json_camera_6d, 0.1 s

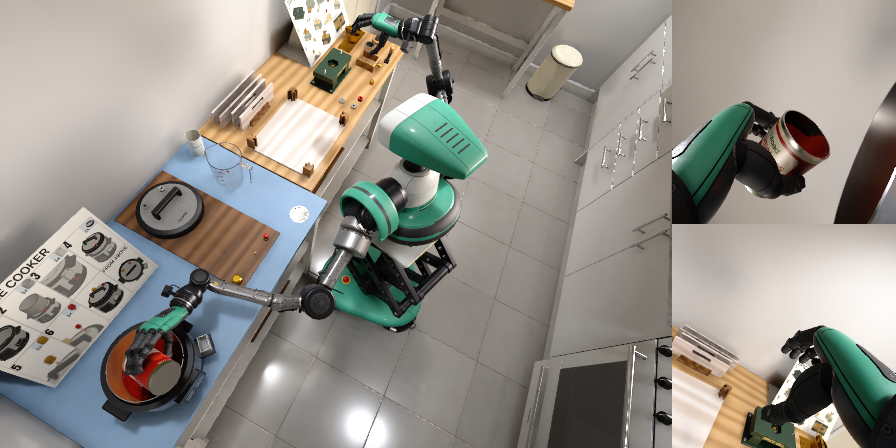R 93 -613 1186, -55 16 82, -70 -62 -35, 77, tips 15 1 124, 21 92 126, 4 93 125, -13 93 121, -27 93 108. L -434 329 825, -2 98 -19, 47 18 86, 69, tips 16 -8 124, 20 -95 127, 4 -91 125, -12 -91 121, -28 -105 101. Base. Camera 1986, 13 -45 -88
{"right": {"position": [0.093, -0.613, 1.186], "rotation": [-0.456, 0.766, -0.453, -0.697, -0.624, -0.352], "gripper": 0.077, "thumb": [0.015, 0.001, 0.124], "index": [0.021, 0.092, 0.126], "middle": [0.004, 0.093, 0.125], "ring": [-0.013, 0.093, 0.121], "little": [-0.027, 0.093, 0.108]}, "left": {"position": [-0.434, 0.329, 0.825], "rotation": [-0.882, 0.070, 0.466, 0.470, 0.176, 0.865], "gripper": 0.069, "thumb": [0.016, -0.008, 0.124], "index": [0.020, -0.095, 0.127], "middle": [0.004, -0.091, 0.125], "ring": [-0.012, -0.091, 0.121], "little": [-0.028, -0.105, 0.101]}, "base": [0.000, 0.000, 0.000]}

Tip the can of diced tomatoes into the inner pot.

{"right": {"position": [0.093, -0.613, 1.187], "rotation": [-0.456, 0.766, -0.453, -0.697, -0.624, -0.352], "gripper": 0.076, "thumb": [0.015, 0.001, 0.124], "index": [0.021, 0.092, 0.125], "middle": [0.004, 0.093, 0.125], "ring": [-0.013, 0.092, 0.122], "little": [-0.028, 0.094, 0.108]}, "left": {"position": [-0.422, 0.341, 0.832], "rotation": [-0.960, -0.089, 0.267, 0.256, 0.116, 0.960], "gripper": 0.055, "thumb": [0.016, -0.031, 0.122], "index": [0.020, -0.090, 0.128], "middle": [0.004, -0.082, 0.125], "ring": [-0.012, -0.091, 0.121], "little": [-0.028, -0.105, 0.101]}, "base": [0.000, 0.000, 0.000]}
